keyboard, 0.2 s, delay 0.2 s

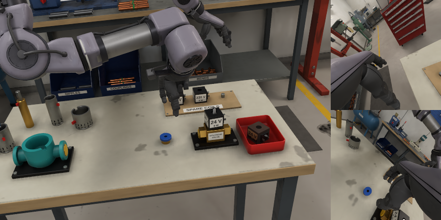R -20 461 749, 0 100 0, -29 0 96, 58, tips 15 10 124, 24 83 125, 5 83 125, -11 40 66, -27 37 60. L 138 455 1118, 0 100 0, -95 0 -30, 96, tips 15 12 123, 26 -105 124, 5 -106 125, -16 -106 122, -40 -102 103. Camera 589, -4 54 84, 100 8 0

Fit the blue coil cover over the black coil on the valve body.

R> a2 f23 q1
